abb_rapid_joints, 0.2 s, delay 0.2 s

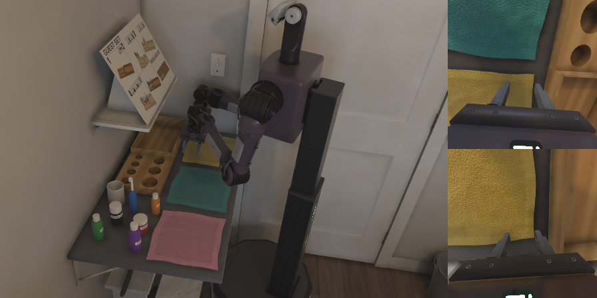R joints 8 -3 -2 92 -12 -98 86, 502 -178 42, 5 2 -100, 95 31 5, 53. L joints 7 3 -37 100 6 -100 -40, 431 21 58, 11 3 -99, 94 31 11, 52. Torso joints 835. Base. Camera -305 1380 1160, 32 -76 -57, -90 -43 7
T_ROB_R: MoveAbsJ [8.5,-3.0,-1.9,92.4,-11.9,-98.1,86.0], vmax, fine, tool0;
T_ROB_R: g_MoveTo 52.5;
T_ROB_L: MoveAbsJ [6.8,2.6,-37.1,100.0,5.9,-99.9,-40.4], vmax, fine, tool0;
T_ROB_L: g_MoveTo 52.2;
Set_torso [835.4];
Set_base [0.0,0.0,0.0];

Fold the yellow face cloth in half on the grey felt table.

T_ROB_R: MoveAbsJ [9.2,-2.6,-2.0,90.7,-11.8,-98.1,86.0], vmax, fine, tool0;
T_ROB_L: MoveAbsJ [6.6,0.9,-35.1,97.5,5.5,-99.5,-42.0], vmax, fine, tool0;
Set_base [0.1,-0.1,0.0];
